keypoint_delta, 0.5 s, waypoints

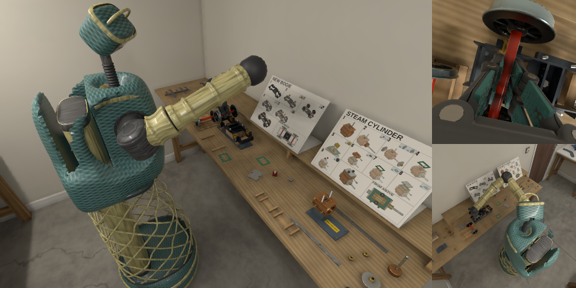R 38 761 1351, 33 93 16, 48 -2 -88, 13. Base. Camera 883, -2 60 80, 100 4 0

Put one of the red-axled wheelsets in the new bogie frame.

R499534499507499489494500512 B500500500
